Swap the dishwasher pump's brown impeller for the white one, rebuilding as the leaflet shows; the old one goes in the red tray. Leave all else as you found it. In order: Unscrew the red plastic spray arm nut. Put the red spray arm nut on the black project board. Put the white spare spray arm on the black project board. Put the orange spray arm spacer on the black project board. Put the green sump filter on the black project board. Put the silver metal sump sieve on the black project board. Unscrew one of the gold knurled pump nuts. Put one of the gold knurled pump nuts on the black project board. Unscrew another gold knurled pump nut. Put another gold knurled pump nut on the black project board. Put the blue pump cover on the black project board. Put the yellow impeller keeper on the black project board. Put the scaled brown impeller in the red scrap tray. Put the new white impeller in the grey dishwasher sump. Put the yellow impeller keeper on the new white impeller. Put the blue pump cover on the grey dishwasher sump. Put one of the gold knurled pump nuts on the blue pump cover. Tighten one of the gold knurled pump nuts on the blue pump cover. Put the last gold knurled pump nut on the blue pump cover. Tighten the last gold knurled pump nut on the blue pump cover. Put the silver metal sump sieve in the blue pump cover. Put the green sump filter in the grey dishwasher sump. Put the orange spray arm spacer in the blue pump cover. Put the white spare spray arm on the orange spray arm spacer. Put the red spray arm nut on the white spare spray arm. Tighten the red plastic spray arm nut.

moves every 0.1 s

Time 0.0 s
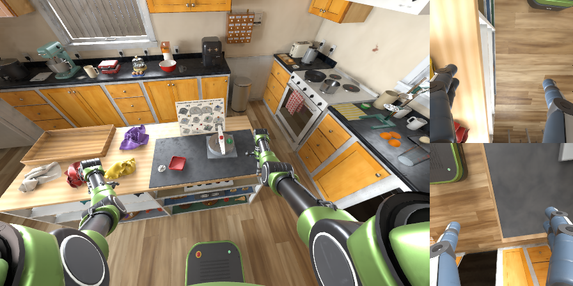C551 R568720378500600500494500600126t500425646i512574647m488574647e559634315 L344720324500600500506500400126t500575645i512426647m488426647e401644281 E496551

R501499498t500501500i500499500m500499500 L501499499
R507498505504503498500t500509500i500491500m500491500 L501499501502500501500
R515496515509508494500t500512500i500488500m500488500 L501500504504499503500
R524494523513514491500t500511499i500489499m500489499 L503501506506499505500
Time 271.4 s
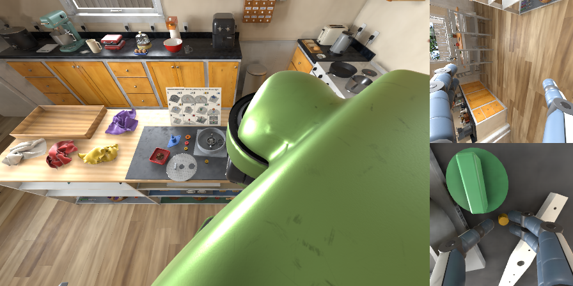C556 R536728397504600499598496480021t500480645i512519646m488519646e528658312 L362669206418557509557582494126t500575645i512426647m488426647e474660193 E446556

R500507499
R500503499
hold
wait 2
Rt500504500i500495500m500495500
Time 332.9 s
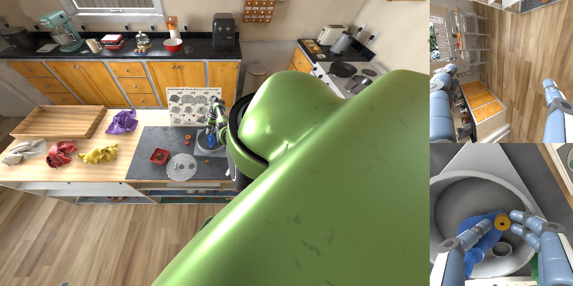C556 R492718418500600500559500581027t500477646i512521647m488522647e512634351 L362669206418557509557582494126t500575645i512426647m488426647e475660193 E446556

hold
hold
R500498499500501500500t500505500i500495500m500495500
R500498499500502500500
R500498499501504500500t500505500i500495500m500495500
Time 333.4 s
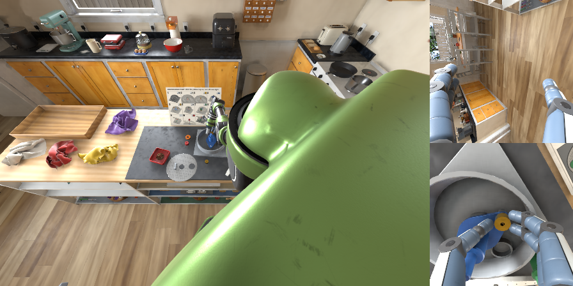C556 R492718418500600499560500580021t500480646i512518647m488519647e513633351 L362669206418557509557582494126t500575645i512426647m488426647e475660192 E446556

R501499499501505500500t500505500i500495500m500495500
R501499498500505500500t500503499i500498499m500498499
R500499498500508500500t500505498i500497499m500496498
R500499499500526500500t500506497i500497498m500496498
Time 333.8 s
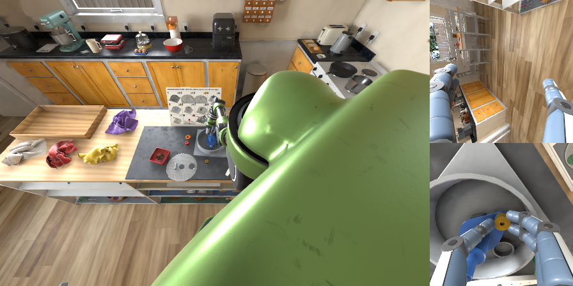C556 R492718418500600500564500576017t500482646i512516647m488517647e513635350 L362669206418557509557582494126t500575645i512426647m488426647e475660193 E446556

R500499499501547500500
R500499499501563500500t500506498i500495499m500494499
R500498499501571501500t500507498i500496499
R500498499500573501500t500508497m500494498
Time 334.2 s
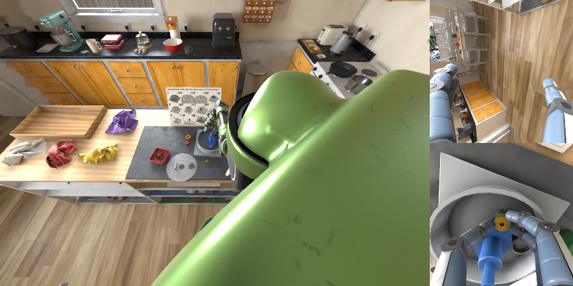C556 R492718418501600500593499536016t500482645i512515646m488516646e516645338 L362669206418557509557582494126t500575645i512426647m488426647e475660193 E446556

R499499499500574501500t500509497i500495498m500494498
R499499499501574501500t500510497i500494498
R499499499502570501500
R500498499502550501500m500494498
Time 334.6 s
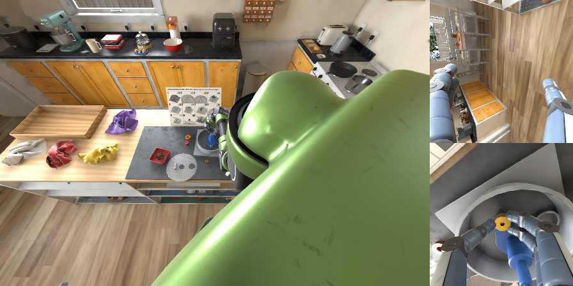C556 R492718418501600499584499447015t500483645i512515646m488515646e516653324 L362669206418557509557582494126t500575645i512426647m488426647e475660192 E446556

R499498499502528501500
hold
hold
hold
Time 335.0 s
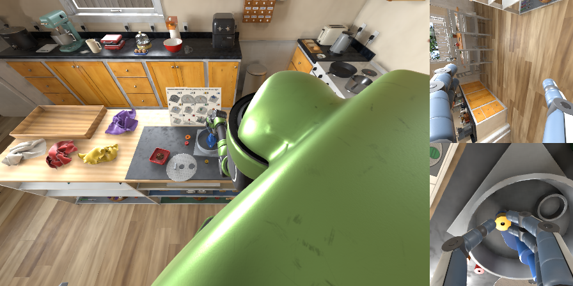C556 R492718419499600500569501428015t500484645i512515646m488516647e516655320 L362669206418557509557582494126t500575645i512426647m488426647e474660193 E446556

hold
R500499499500497499500t500504499i500496499m500496499
R500499499500492499500t500499500i500499500m500499500
R500499498499472499500t500498500i500501500m500501500
R500499498499451499500t500497500i500503500m500503500
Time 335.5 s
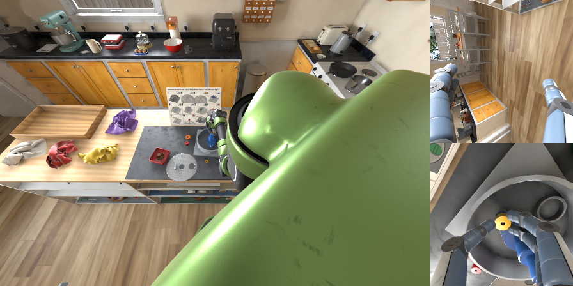C556 R492718419500600500575500434017t500482645i512517647m488516647e516654322 L362669206418557509557582494126t500575645i512426647m488426647e474660193 E446556

R500499498500434500500t500497500i500504500m500504500
R500499499500427501500t500497500i500504500m500505500
R501499499500425501500m500503500
R501498498499424501500
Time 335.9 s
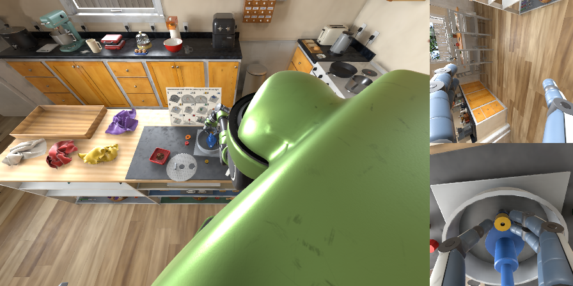C556 R492718418501600501600499505025t500478646i512521647m488521647e516648334 L362669206418557509557582494126t500575645i512426647m488426647e474660193 E446556

R501498498499424501500t500499500
R500497497499428501500
R500497497498448501500
hold
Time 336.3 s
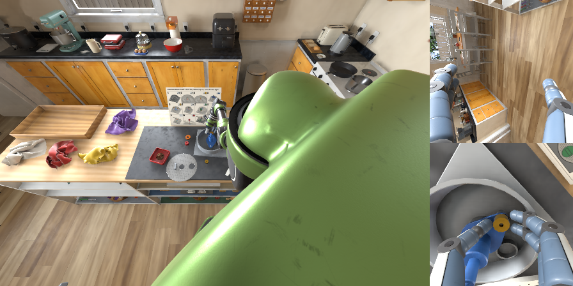C556 R492718418500600501567499575027t500477646i512522647m488521647e513636349 L362669206418557509557582494126t500575645i512426647m488426647e475660192 E446556

R500497497
hold
hold
hold
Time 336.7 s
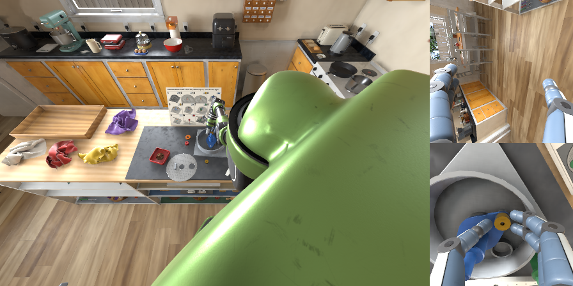C556 R492718418500600500559501580027t500477646i512522647m488521647e513634351 L362669206418557509557582494126t500575645i512426647m488426647e475660193 E446556

Rt500505500i500494500m500494500
R500499499501502500500
R500499499501503500500t500505500i500494500m500494500
R500499499500505500500t500501499i500499499m500498499
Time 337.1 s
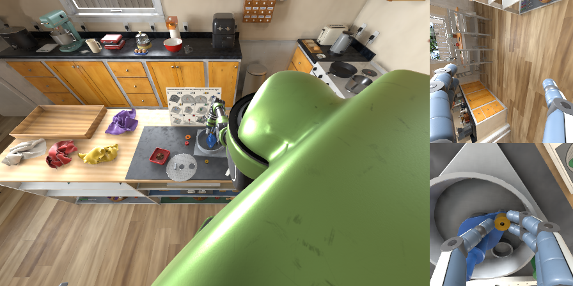C556 R492718418500600500561500579018t500481646i512516647m488517647e513634350 L362669206418557509557582494126t500575645i512426647m488426647e475660192 E446556

R500499498500505500500t500504498i500497498m500496498
R500499498500508500500t500507497i500495498m500494497
R500499499500526500500t500508497i500494498m500493497
R500499499500547500500
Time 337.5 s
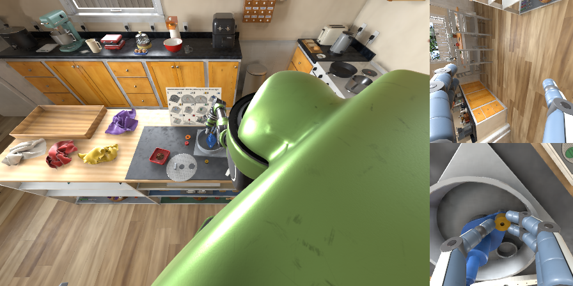C556 R492718418500600500569500572016t500483645i512515646m488516646e513636349 L362669205418557509557582494126t500575645i512426647m488426647e475660192 E446556

R500498499501563500500t500505499i500497499m500495499
R500498499501571500500t500506498i500497499
R500498499501573501500t500507498i500496499
R499499499500574501500t500508497m500494498
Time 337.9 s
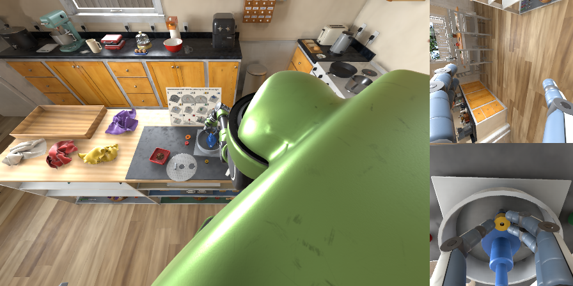C556 R492718419501600500600499495016t500482645i512515646m488516646e516647335 L362669206418557509557582494126t500575645i512426647m488426647e475660193 E446556

R499499499501574501500t500509497i500495498
R499498500501570501500m500493498
R500498500502550501500i500494498
R500498499502528501500
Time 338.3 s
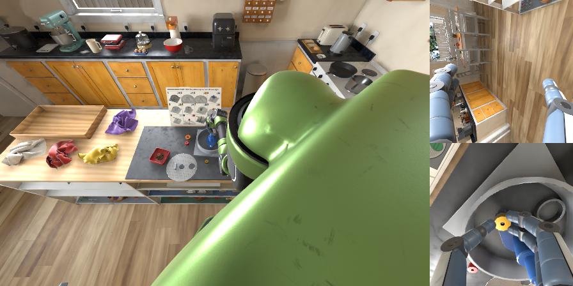C556 R492718419500600500573500431015t500483644i512515646m488516647e516654322 L362669206418557509557582494126t500575645i512426647m488426647e475660193 E446556

hold
Rt500505499i500496499m500495498
hold
hold
R500498499500498500500t500503499i500498499m500497499
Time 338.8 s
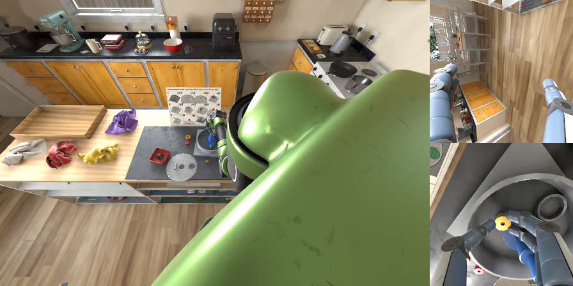C556 R492718419500600500569501428016t500483645i512516646m488516646e516655320 L362669206418557509557582494126t500575645i512426647m488426647e474660193 E446556

R500499499500492500500t500500499i500499500m500499500
R500499498499473499500t500498500i500501500m500501500
R500499498499451499500t500497500i500503500m500503500
R500499498500435500500t500496500i500504500m500504500
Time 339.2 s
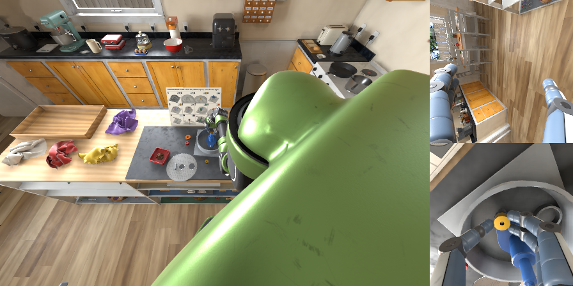C556 R492718419501600500584499446020t500480645i512517647m488518647e516653324 L362669206418557509557582494126t500575645i512426647m488426647e475660193 E446556

R500499499500427501500
R500498499500425501500t500499500m500502500
R500498498499424501500i500502500m500502500
R500498498499425501500t500499500
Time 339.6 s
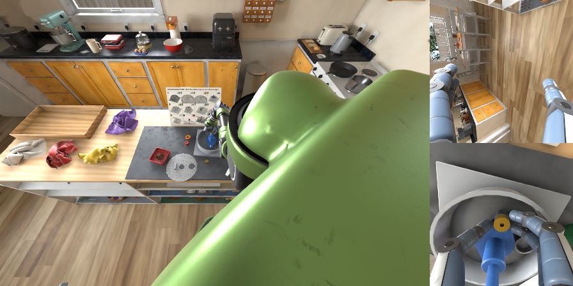C556 R492718418501600501593498536026t500478645i512521647m488521647e516645338 L362669206418557509557582494126t500575645i512426647m488426647e474660192 E446556

R500497497498429501500
R500497497498448501500
hold
R500498497499489500500
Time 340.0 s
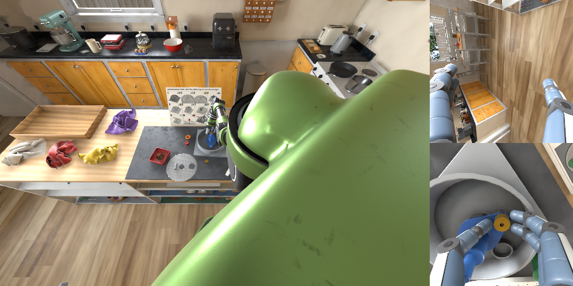C556 R492718418500600500560500580027t500477645i512522647m488522647e513634350 L362669205418557509557582494126t500575645i512426647m488426647e475660192 E446556

hold
R501498498
hold
Rt500504501i500495500m500495500
R500499499500502500500
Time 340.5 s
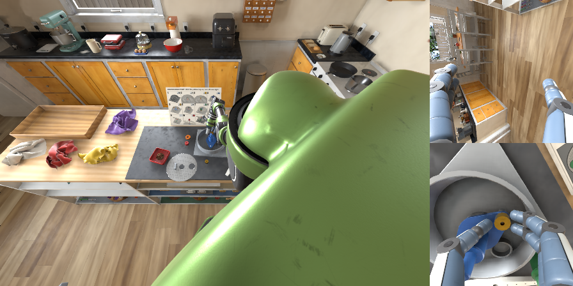C556 R492718418500600500559500581026t500478645i512521647m488521647e513633351 L362669206418557509557582494126t500575645i512426647m488426647e475660193 E446556

R500499499500503500500t500504500i500495500m500495500
R500499499500505500500t500506500i500495500m500495500
R500499498501505500500t500504499i500498499m500497499
R500499498501504500500t500506497i500496498m500495498
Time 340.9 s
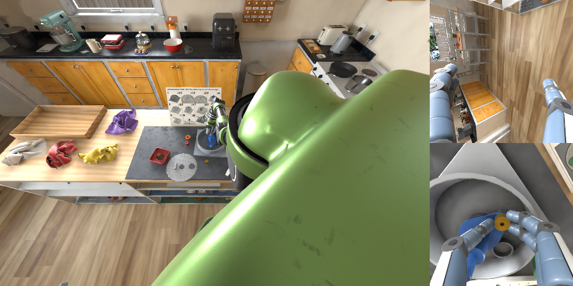C556 R492718418500600500563500578018t500482646i512516647m488517647e513634351 L362669206418557509557582494126t500575645i512426647m488426647e475660192 E446556

R500499498500515500500t500507497
R500499499500536500500t500508497i500494498m500493497
R500498500500557500500
R500498499501568500500m500493498
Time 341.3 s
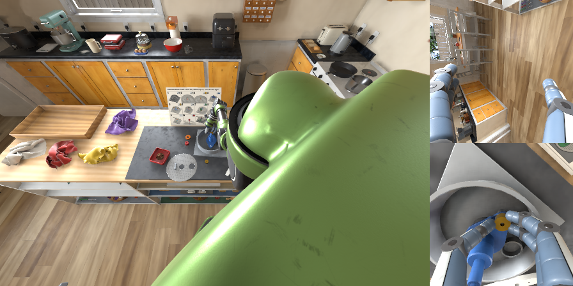C556 R492718418501600500584499554015t500483645i512515646m488516646e515640344 L362669206418557509557582494126t500575645i512426647m488426647e475660192 E446556

R500498499501573501500t500509497m500493498
R500498499501574501500t500510497i500494499m500492498
R500498499501574501500i500494498
R500498499501574501500
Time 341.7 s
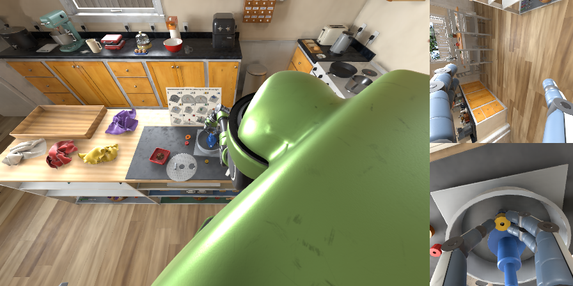C556 R492718418501600499597499474015t500483645i512515646m488516647e517651329 L362669206418557509557582494126t500575645i512426647m488426647e475660193 E446556

R499498500501561501500
R499498500501539501500
hold
hold
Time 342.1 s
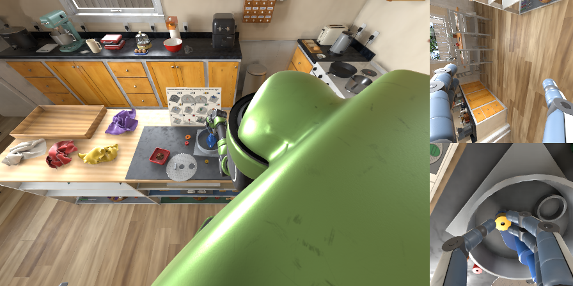C556 R492718419499600499570500428015t500484645i512515646m488516647e516655321 L362669206418557509557582494126t500575645i512426647m488426647e474660193 E446556

hold
hold
R500498499501498499500t500507498i500494498m500494498
R500498498501492500500t500502499i500498499m500498499
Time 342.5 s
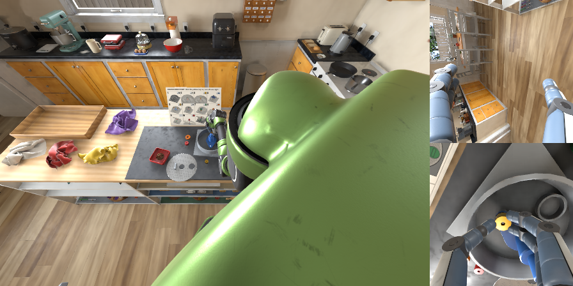C556 R492718419500600500570500428015t500484645i512516646m488516647e516655321 L362669206418557509557582494126t500575645i512426647m488426647e474660193 E446556

R500499498500473500500t500499500i500501500m500501500
R501499498500451500500t500498500i500502500m500502500
R501499498500435500500t500497500i500503500m500503500
R500499498500427500500t500496500i500504500m500504500
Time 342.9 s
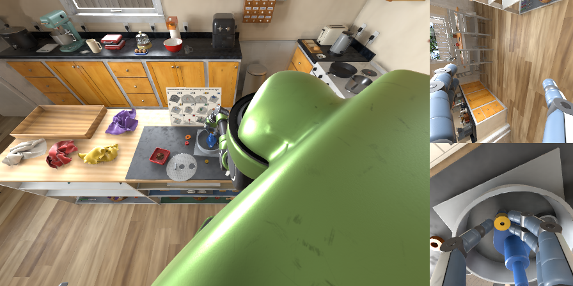C556 R492718419501600500596499474021t500480646i512519647m488519647e517652327 L362669206418557509557582494126t500575645i512426647m488426647e475660193 E446556

R500498498500425501500t500496500m500504500
R500498498499425501500
R500498498499425501500t500499500
R500497498499428501500i500501500
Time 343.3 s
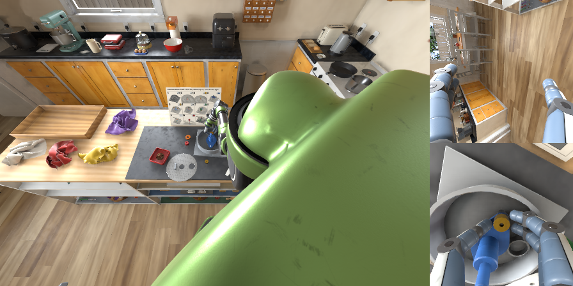C556 R492718418501600501584499555028t500477646i512521647m488522647e515642342 L362669206418557509557582494126t500575645i512426647m488426647e474660192 E446556

R500497497498448501500
R500497497498471500500
hold
hold
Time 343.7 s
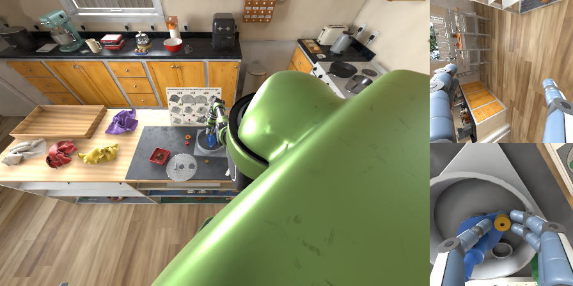C556 R492718418500600500559500581028t500477646i512522647m488522647e513634351 L362669205418557509557582494126t500575645i512426647m488426647e475660192 E446556

R501498498
hold
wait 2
R500499499500501500500t500506500i500495500m500494500
R500499499500502500500
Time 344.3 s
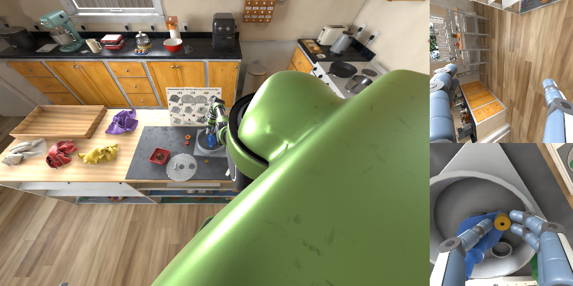C556 R492718418500600499560500580023t500480646i512520647m488520647e513633351 L362669206418557509557582494126t500575645i512426647m488426647e475660192 E446556

R500499499501504500500t500506500i500495500m500494500
R500498498501505500500t500502500i500495500m500495500
R500499498501505500500t500504498i500498499m500497498
R500499498500508500500t500508497i500496498m500494497
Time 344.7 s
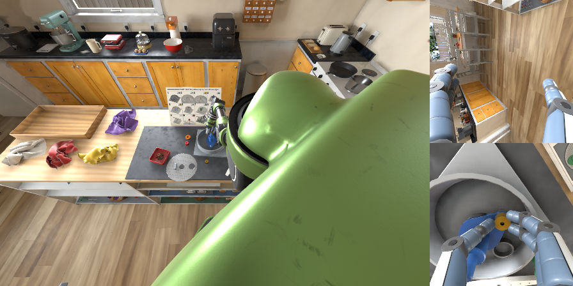C556 R492718418500600500563500578017t500482646i512516647m488517647e513635350 L362669206418557509557582494126t500575645i512426647m488426647e475660193 E446556

R500499499500526500500t500510496i500494497m500493497
R500499500500547500500
R500498500500563500500t500506498i500496499m500495499
R500498500501571501500t500507497m500494498
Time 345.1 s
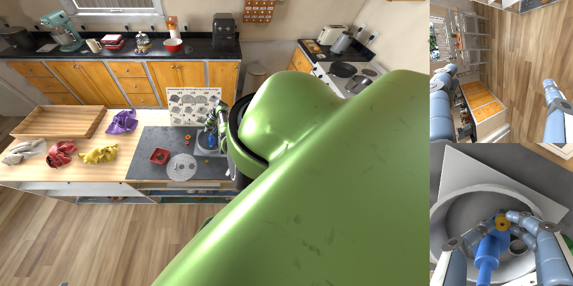C556 R492718418501600500589499545015t500483645i512515646m488516646e515642343 L362669206418557509557582494126t500575645i512426647m488426647e475660193 E446556

R500498499501573501500t500509497i500495499
R500498499501574501500m500493497
R500498499501574501500i500495498m500493498
R500498500501570501500
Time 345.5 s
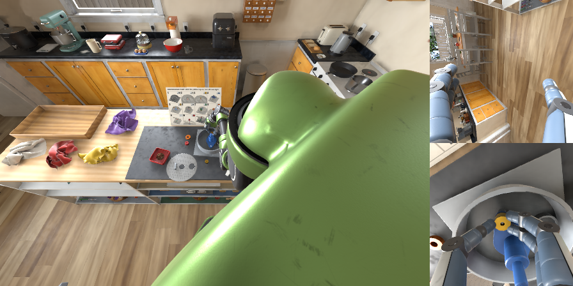C556 R492718418501600499589499455015t500483645i512515646m488516646e517652327 L362669206418557509557582494126t500575645i512426647m488426647e475660192 E446556

R500498500502550501500
R499498499502528501500
hold
R500498499t500506498i500496499m500495499
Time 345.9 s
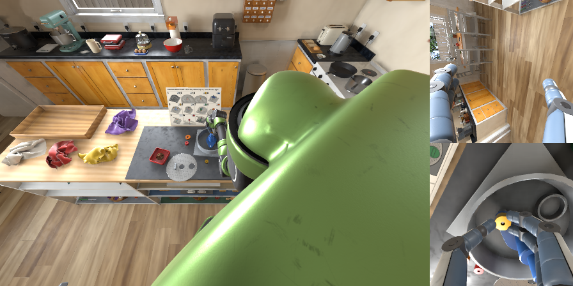C556 R492718419499600500569500428015t500484645i512516646m488516647e516655321 L362669206418557509557582494126t500575645i512426647m488426647e475660193 E446556

hold
Rm500495498
hold
Rt500504499i500496499m500496499
R500498499500498500500t500501500i500499500m500499500
R500498499500492499500t500499500i500501500m500501500
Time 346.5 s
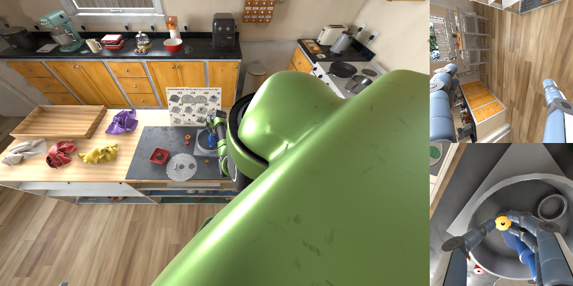C556 R492718419500600500570500428017t500483645i512517647m488517647e516655320 L362669206418557509557582494126t500575645i512426647m488426647e474660193 E446556

R500499498500473499500t500498500i500502500m500502500
R500499497500451499500t500497500i500503500m500503500
R501499498500435500500t500496500i500504500m500504500
R500499499499427501500
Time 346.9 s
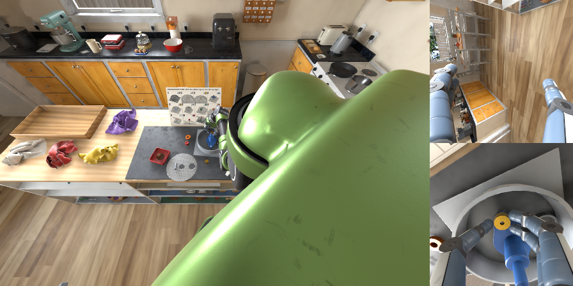C556 R492718418502600500596498474024t500479646i512520647m488520647e516652327 L362669206418557509557582494126t500575645i512426647m488426647e475660193 E446556

R501499499499425501500m500503500
R500498498499425501500t500499500
R500498497499425501500t500499500m500501500
R500497497499429501500
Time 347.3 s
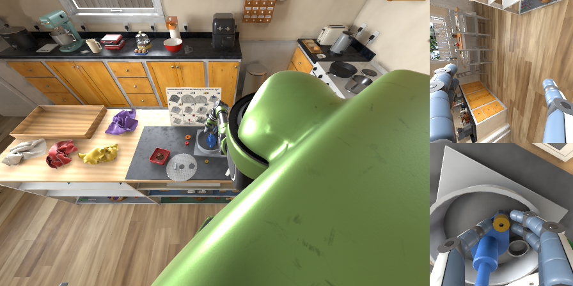C556 R492718418501600501584498555027t500478646i512522647m488522647e515642342 L362669206418557509557582494126t500575645i512426647m488426647e474660192 E446556

R500497497498448501500
R500497497
R500498497499489500500
hold
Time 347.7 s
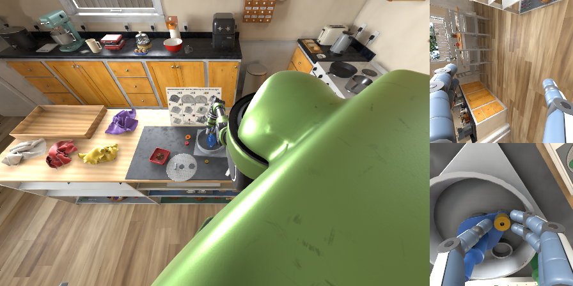C556 R492718418500600500560500580028t500477646i512522647m488522647e513634351 L362669205418557509557582494126t500575645i512426647m488426647e475660192 E446556

hold
hold
R500499499500501500500t500505500i500494500m500494500
R500499499500502500500
R500498499500504500500t500505500i500494500m500494500
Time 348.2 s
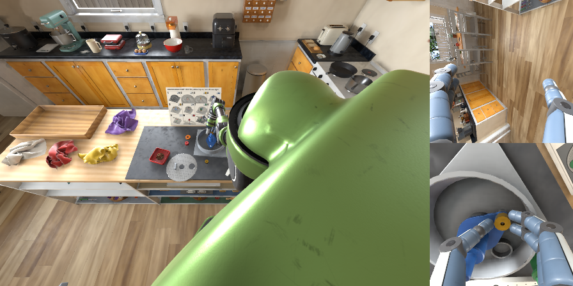C556 R492718418500600500560500580020t500481646i512518647m488519647e513634351 L362669206418557509557582494126t500575645i512426647m488426647e475660192 E446556

R500498499500505500500t500501499i500499499m500498499
R500498498500505500500t500504498i500497498m500496498
R500499498500508500500t500508497i500495498m500493497
R500499499500525500500t500510497i500493498m500492497
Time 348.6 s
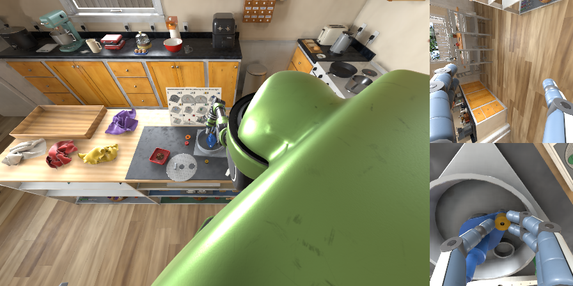C556 R492718418500600500564500577017t500482645i512516646m488517647e513635350 L362669206418557509557582494126t500575645i512426647m488426647e475660192 E446556

R500499499500547500500
R500498500501563500500
R500498499501571500500
R500498499501573500500
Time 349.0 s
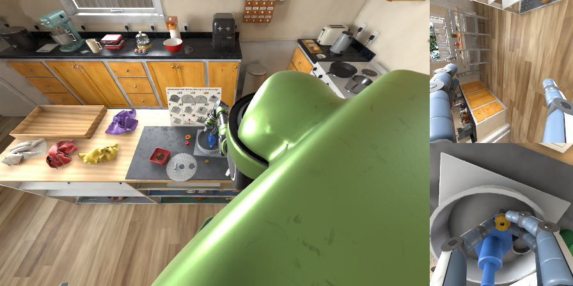C556 R492718418501600500596499527015t500483645i512515646m488516646e516645339 L362669206418557509557582494126t500575645i512426647m488426647e475660193 E446556

R500498499500574501500
R500499500501574501500
R500498500501570501500
R499498499502551501500
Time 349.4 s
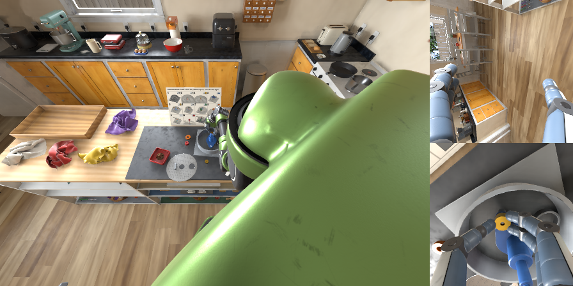C556 R492718419501600499585499447015t500483645i512515646m488516646e516653324 L362669206418557509557582494126t500575645i512426647m488426647e475660192 E446556

R499498499
hold
hold
hold
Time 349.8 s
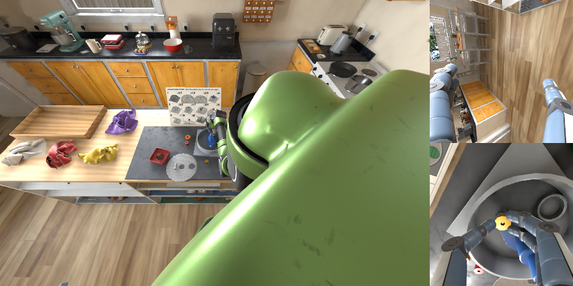C556 R491718419500600500569500428015t500483645i512515646m488516646e516655320 L362669206418557509557582494126t500575645i512426647m488426647e474660192 E446556

R500498499
R500498499500499500500t500504499i500497499m500497499
R500498499500497500500t500499500i500499500m500499500
R500499498500484500500t500498500i500501500m500501500
R500499498500462499500t500497500i500502500m500502500
